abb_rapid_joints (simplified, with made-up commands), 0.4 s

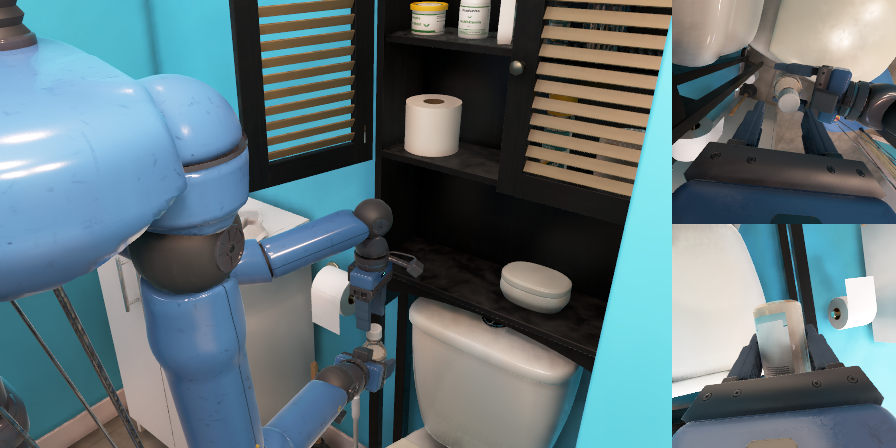R joints -15 -1 80 0 -13 0, 598 -81 735, 88 23 -42, -25 97 0, 57. L joints -30 41 61 0 -103 130, 588 -73 855, 0 1 -100, -98 -17 0, 52. Torso joints 630. Camera -233 -682 1576, 68 58 -45, 64 -77 -2
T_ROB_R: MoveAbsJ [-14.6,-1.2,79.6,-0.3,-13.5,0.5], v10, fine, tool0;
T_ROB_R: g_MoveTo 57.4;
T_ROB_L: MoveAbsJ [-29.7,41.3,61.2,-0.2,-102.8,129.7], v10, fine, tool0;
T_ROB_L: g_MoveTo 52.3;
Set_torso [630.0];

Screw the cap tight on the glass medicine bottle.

T_ROB_R: MoveAbsJ [-14.6,-1.4,79.9,-0.1,-13.5,0.3], v10, fine, tool0;
T_ROB_R: g_MoveTo 47.7;
T_ROB_L: MoveAbsJ [-30.8,41.1,57.3,-0.3,-98.4,137.2], v80, fine, tool0;
